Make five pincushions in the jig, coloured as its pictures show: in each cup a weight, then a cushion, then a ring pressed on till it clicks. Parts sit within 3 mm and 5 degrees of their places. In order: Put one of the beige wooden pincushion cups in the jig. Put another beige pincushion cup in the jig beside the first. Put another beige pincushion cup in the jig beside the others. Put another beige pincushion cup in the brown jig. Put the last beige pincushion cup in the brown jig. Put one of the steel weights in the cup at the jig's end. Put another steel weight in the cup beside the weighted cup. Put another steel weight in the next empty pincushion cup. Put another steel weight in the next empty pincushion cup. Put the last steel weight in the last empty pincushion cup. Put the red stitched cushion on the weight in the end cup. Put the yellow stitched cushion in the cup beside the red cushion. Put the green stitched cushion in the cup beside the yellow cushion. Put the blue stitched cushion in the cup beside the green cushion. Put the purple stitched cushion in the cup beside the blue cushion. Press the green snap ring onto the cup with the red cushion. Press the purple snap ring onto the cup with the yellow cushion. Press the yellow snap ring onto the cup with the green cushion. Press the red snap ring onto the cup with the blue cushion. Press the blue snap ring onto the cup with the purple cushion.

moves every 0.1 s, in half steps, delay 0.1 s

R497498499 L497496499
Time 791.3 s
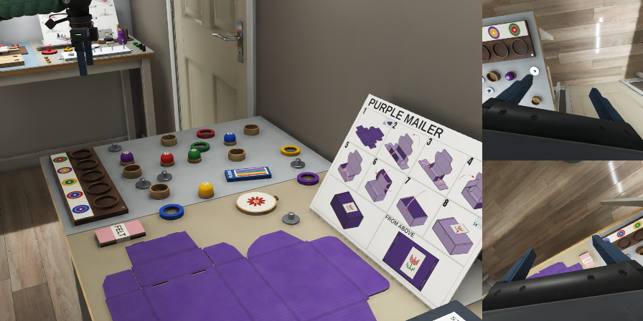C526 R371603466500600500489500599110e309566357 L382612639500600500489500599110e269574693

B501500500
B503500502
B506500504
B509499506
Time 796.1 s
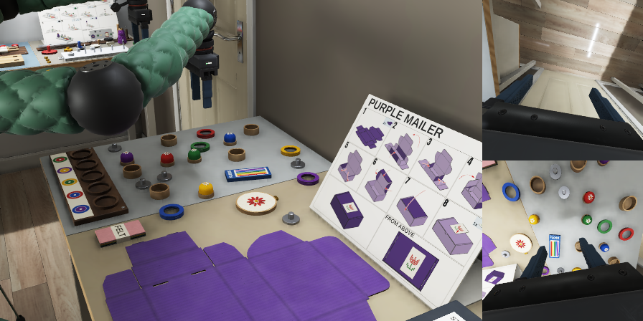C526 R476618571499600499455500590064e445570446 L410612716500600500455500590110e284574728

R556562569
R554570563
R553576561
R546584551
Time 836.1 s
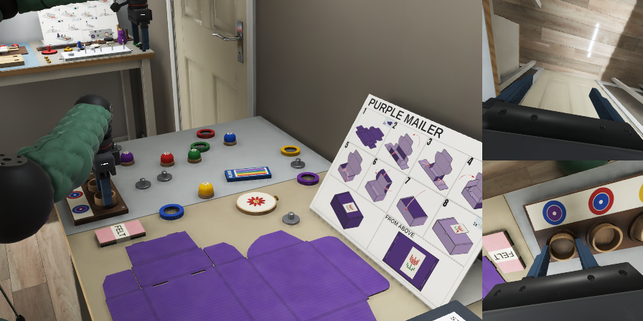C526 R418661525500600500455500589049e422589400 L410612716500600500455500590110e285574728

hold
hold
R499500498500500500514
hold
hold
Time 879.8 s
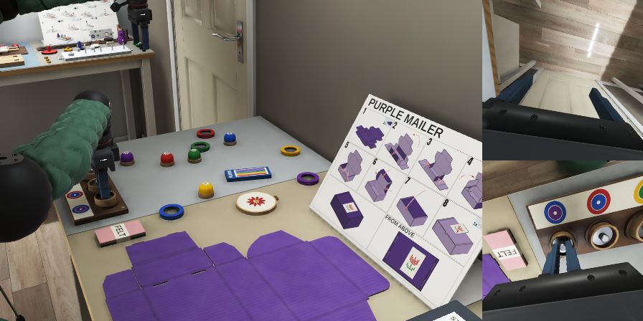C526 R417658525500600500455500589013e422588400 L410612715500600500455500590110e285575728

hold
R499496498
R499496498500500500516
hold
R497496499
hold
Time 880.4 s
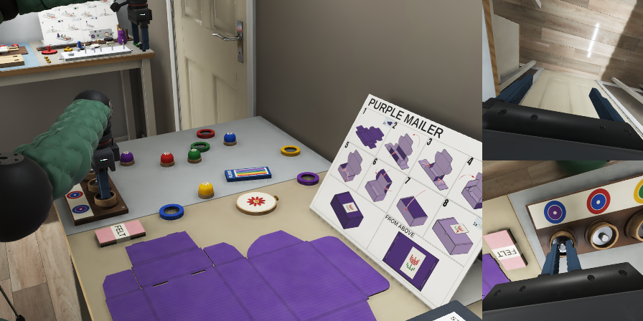C526 R418658525500600500455500589025e422588400 L410612716500600500455500590110e285575728

R497496499
R500484500
R502472504
R511464524
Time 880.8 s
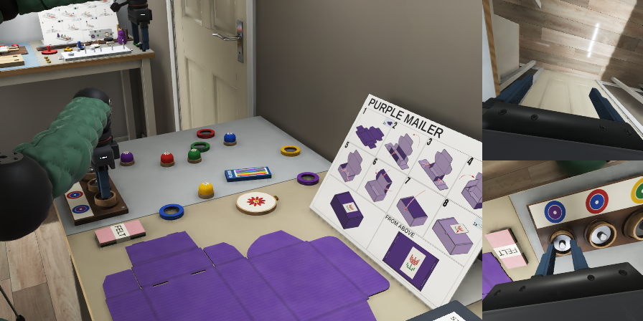C526 R418656525500600500455500589029e422588400 L410612716500600500455500590110e285575728

R520462548500500500520
R532472573e557482579
R539484588e563484592
R544492594e562492599
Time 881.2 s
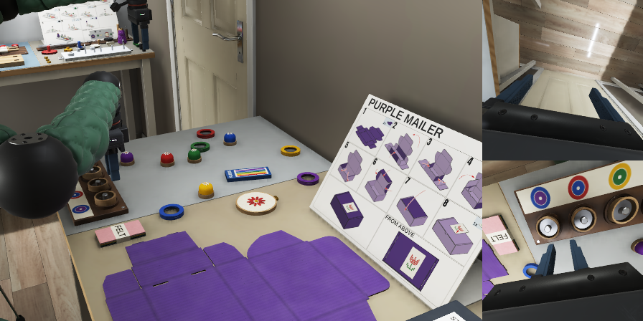C526 R422650534500600500455500589029e429585409 L410612715500600500455500589110e285575728

R543494592e555496600
R540498592e550500598
R540496592e545498601
R543498592
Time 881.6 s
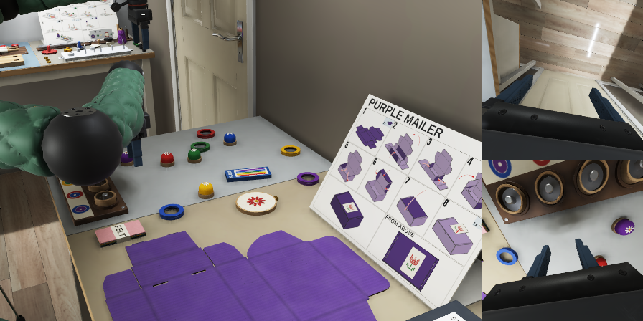C526 R431649554500600499455500589049e440583429 L410612716500600500455500590110e285575728

R544498594
R543498592
R541502589
R533510571
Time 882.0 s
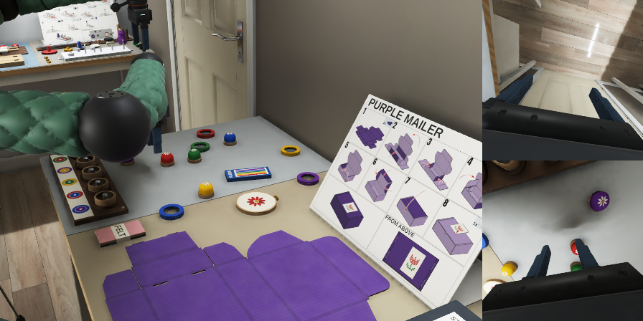C526 R442650577500600499455500589049e447583449 L410612716500600500455500590110e284575728

R524516551
R514518525e507508534
R507514510e505508520
R500506500
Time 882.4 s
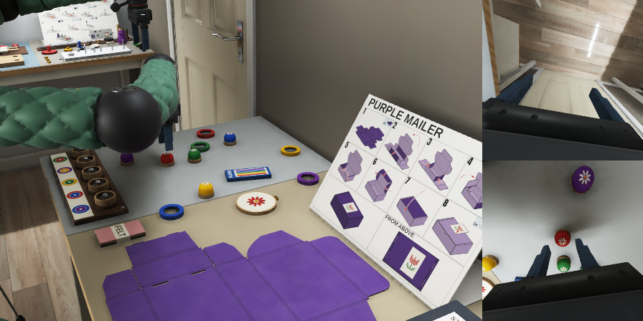C526 R447654586500600500455500589049e450584460 L410612716500600500455500590110e284575728

hold
R498504496
hold
hold
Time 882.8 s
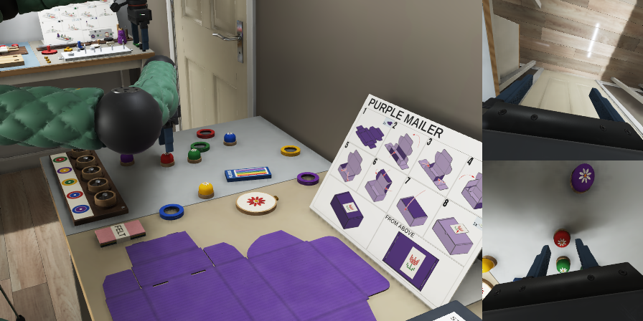C526 R446654586500600500455500589049e450585461 L409612716500600500455500590110e284574728

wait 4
R498496496
hold
hold
hold
R500510496
R499522494
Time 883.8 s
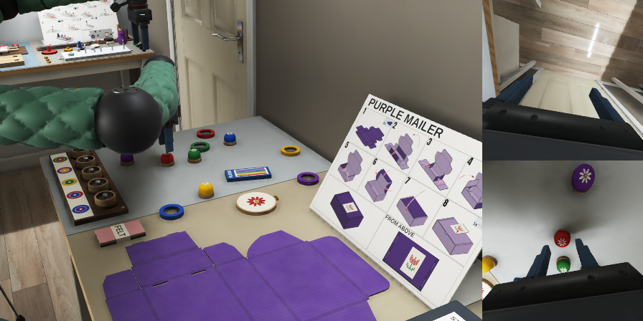C526 R446654586500600500455500589049e450585460 L409612716500600500455500590110e284574728

R499530494
R499530498
R499528498
R499522498
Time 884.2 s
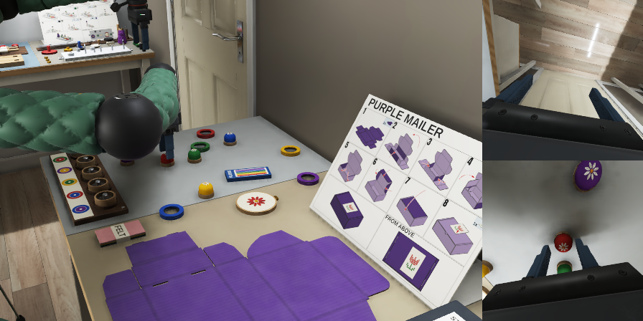C526 R447660586500600500455500589049e450588460 L410612716500600500455500590110e284574728

R499512498
R499504498
hold
R498498496500500500476
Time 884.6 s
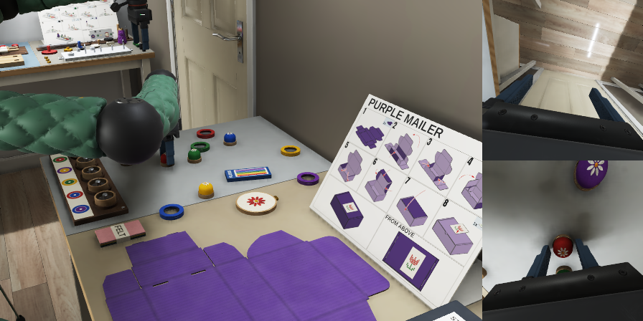C526 R447664586500600500455500589049e450590461 L409612716500600500455500590110e284574728

hold
R499498498
hold
R499494498
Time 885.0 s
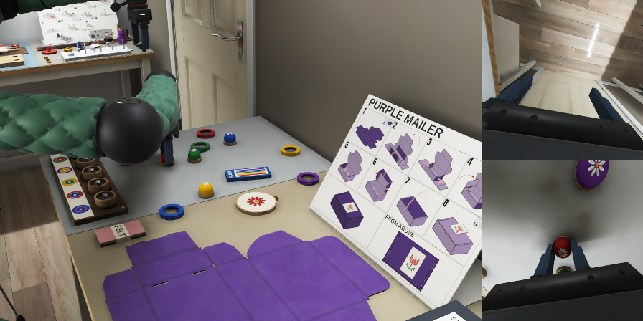C526 R446664586500600500455500589030e450590461 L409612716500600500455500590110e284574728

R499482498
R496466497
R488446499
R476430500
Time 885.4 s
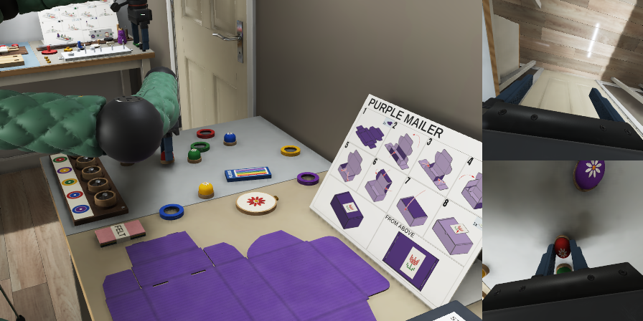C526 R446661586500600500455500589028e450588460 L410612716500600500455500590110e284574728

R447430505e503468516 Le514504498
R420442509
R402466512
R394484514
